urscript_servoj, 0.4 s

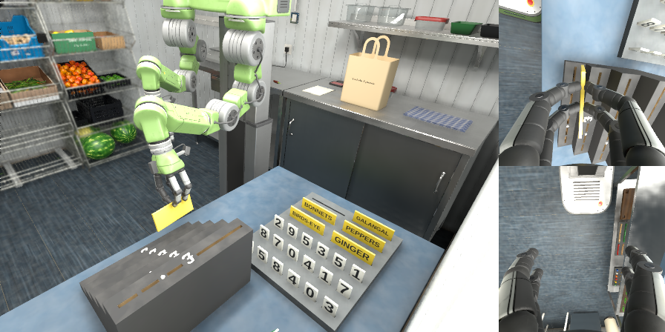R joints -33 -57 94 81 105 165 47, 314 -49 162, 0 0 -100, 0 100 0, 126, tips 18 -74 147, 18 74 147, -18 74 147, -18 -74 147. L joints 12 -14 77 51 40 -145 -42, 484 356 147, -3 29 -96, -15 95 29, 1, tips 18 9 144, 18 -8 144, -18 -8 144, -18 8 144. Torso joints 768. Base. Camera 819 969 678, -61 -60 -52, -72 70 4
servoj([-0.5685, -0.9902, 1.6395, 1.4186, 1.8271, 2.8798, 0.8255]) # right
rq_move(0) # right
set_thumb([0.018, -0.074, 0.147]) # right
set_index([0.018, 0.074, 0.147]) # right
set_middle([-0.018, 0.074, 0.147]) # right
set_ring([-0.018, -0.074, 0.147]) # right
servoj([0.2083, -0.2413, 1.3417, 0.8921, 0.7000, -2.5364, -0.7312]) # left
rq_move(254) # left
set_thumb([0.018, 0.009, 0.144]) # left
set_index([0.018, -0.008, 0.144]) # left
set_middle([-0.018, -0.008, 0.144]) # left
set_ring([-0.018, 0.008, 0.144]) # left
set_torso([0.768])
set_base([0.000, 0.000, 0.0000])

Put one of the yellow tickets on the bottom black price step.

servoj([-0.5686, -0.9912, 1.6394, 1.4209, 1.8276, 2.8802, 0.8255]) # right
servoj([0.1858, -0.1906, 1.1201, 0.9816, 0.5333, -2.3080, -0.9627]) # left
rq_move(255) # left
set_thumb([0.018, -0.002, 0.139]) # left
set_index([0.018, 0.009, 0.135]) # left
set_middle([-0.018, 0.010, 0.134]) # left
set_ring([-0.018, -0.010, 0.135]) # left
